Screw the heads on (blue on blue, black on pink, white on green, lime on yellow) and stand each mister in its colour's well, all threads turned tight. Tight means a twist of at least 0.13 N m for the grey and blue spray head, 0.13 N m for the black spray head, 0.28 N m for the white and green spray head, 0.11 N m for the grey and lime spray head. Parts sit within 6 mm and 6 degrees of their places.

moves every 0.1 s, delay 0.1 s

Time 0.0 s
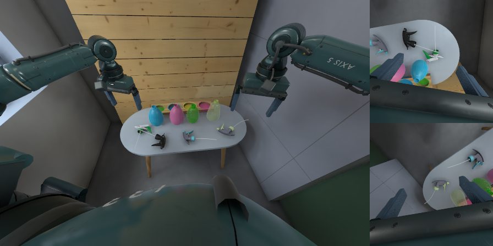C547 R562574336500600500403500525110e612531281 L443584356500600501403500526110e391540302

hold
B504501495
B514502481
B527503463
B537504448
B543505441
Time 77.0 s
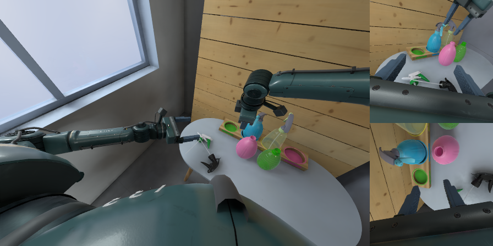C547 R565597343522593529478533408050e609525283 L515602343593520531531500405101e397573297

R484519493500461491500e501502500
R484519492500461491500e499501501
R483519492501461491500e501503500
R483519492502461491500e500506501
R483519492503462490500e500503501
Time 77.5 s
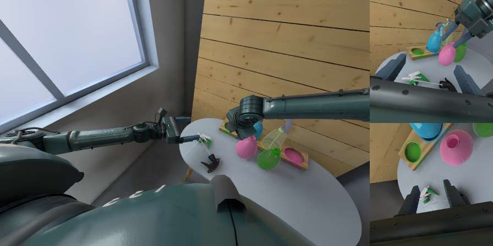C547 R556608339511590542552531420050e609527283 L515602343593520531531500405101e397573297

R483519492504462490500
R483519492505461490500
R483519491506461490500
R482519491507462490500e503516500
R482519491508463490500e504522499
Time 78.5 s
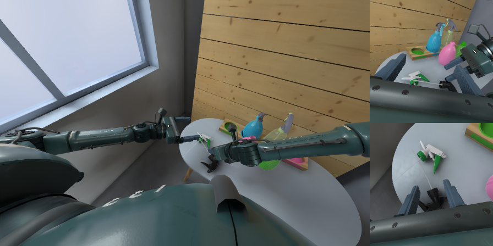C547 R539629330474579556592503539050e611543282 L515602343593520531531500405101e397573297

R498506499502495499500e502507498
Re501503499
hold
hold
hold
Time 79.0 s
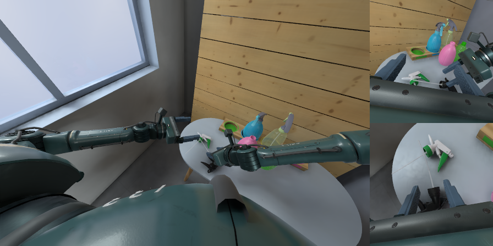C547 R538631330471578556589500546050e612544282 L515602343593520531531500405101e397573297

hold
R500506500
R499512501
R499517501
R499520500500499500500
R500520500
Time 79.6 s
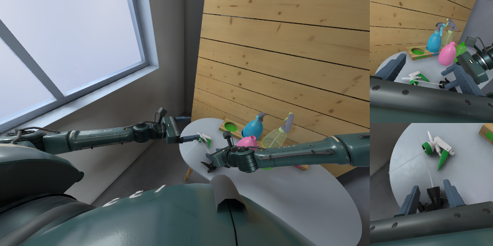C547 R537637330471578556589500546050e610550282 L515602343593520531531500405101e397573297

R500517500
R500510500
R500506500
hold
hold
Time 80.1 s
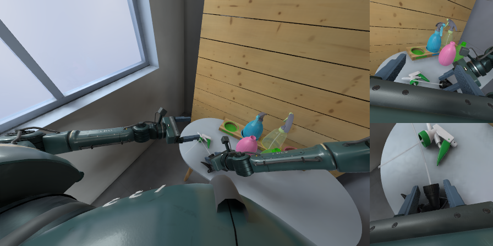C547 R537644330471578556589500546050e610554282 L515602343593520531531500405101e397573297

R500500500500500500460
R500500500500500500460
R500500500500500500460
R500500500500500500460
hold
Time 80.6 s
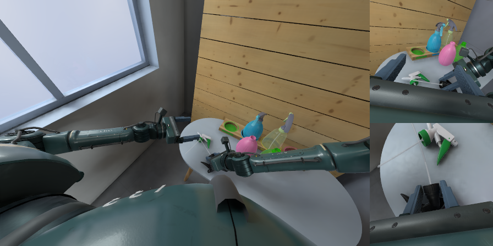C547 R537644330471578556589500546032e610554282 L515602343593520531531500405101e397573297

hold
hold
hold
R500496500
R501491500500501501500
R502484501499505503500
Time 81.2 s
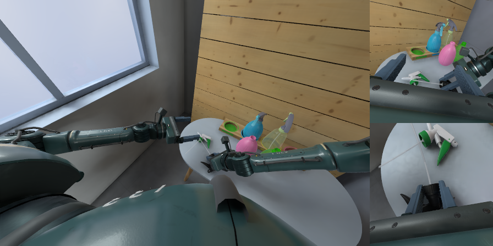C547 R538642330471577556589501546031e610553282 L515602343593520531531500405101e397573297

R503478501498509506500
R505472502497516510500
R507469503496522514500
R509469504496527517500
R510469504496530520500
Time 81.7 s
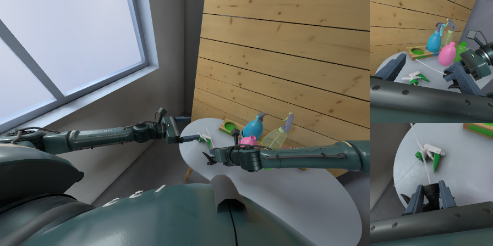C547 R541627331474575561596523513031e617550276 L515602343593520531531500405101e397573297

R510470503495531522500
R510471504496530522500
R510471504497530523500
R510470504497529523500 L501500500
R510470504497529524500 L507501498
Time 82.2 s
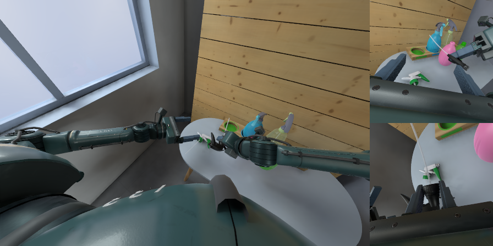C547 R546610333480570568570559460031e624554267 L515602343593520531531500405101e397573297

R510470504498529525500e506501490 L514504496
R511470504499529525500e505501491 L524507493
R511469504499528525500 L534510490
R511470503499528526500 L544512488
R510470504499527527500 L550513486
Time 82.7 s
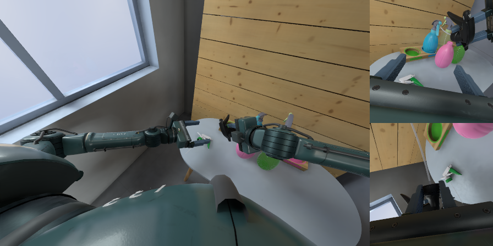C547 R552594335487564575506576436031e627556261 L531607339593519531531500405101e408581302

R510470504500526527500 L552514485
R511470504501527527500 L551514485
R512472503501526528500 L546512487
R514475504502525528500 L539510489
R518481506502525528500e504503492 L527508492
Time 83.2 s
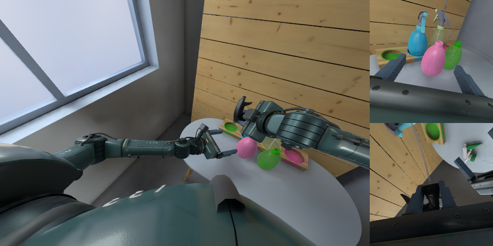C547 R559578337493558581438561451031e628558259 L557613332593519531531500405101e431591307

R523487507503525529500e506504487 L517506494
R527493507503524529500 L508503497
R529497508504522529500 L502500499
R528499508504520526500
R524499506503517522500
